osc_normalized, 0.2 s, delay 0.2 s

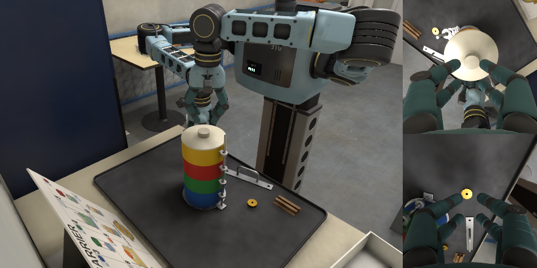R 359 -55 103, 0 0 -100, -96 -28 0, 19, tips 18 -18 131, 19 18 131, -19 18 131, -19 -18 131. L 457 66 283, 1 -3 -100, 72 -70 2, 27, tips 18 21 131, 19 -21 131, -19 -21 132, -19 21 131. Base. Camera 891 513 629, -57 -61 -55, -73 69 0

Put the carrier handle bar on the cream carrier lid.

[-0.001, 0.007, 0.112, 0.000, 0.000, 0.000, 0.64, 0.000, 0.000, 0.000, 0.000, 0.000, 0.000, 0.000, 0.000, 0.000, 0.000, 0.000, 0.000, -0.031, 0.091, -0.001, 0.001, 0.003, 0.041, 0.35, 0.000, 0.016, 0.000, 0.000, -0.017, 0.000, 0.000, -0.016, 0.000, 0.000, 0.016, 0.000, 0.000, 0.000, 0.000]
